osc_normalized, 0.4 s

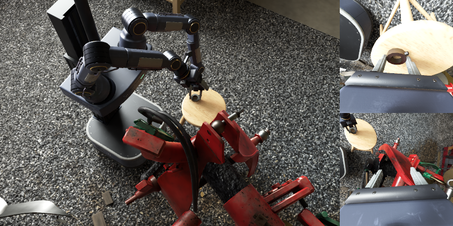R 504 62 1072, 49 23 -84, 84 14 52, 79. L 370 322 467, 20 -37 -91, 88 47 0, 54. Camera 830 -646 2349, -26 37 -89, 85 53 -2

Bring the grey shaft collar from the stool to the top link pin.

[0.000, 0.000, 0.000, 0.000, 0.000, 0.000, -0.43, 0.063, -0.041, 0.297, -0.039, -0.066, -0.147, 0.20]
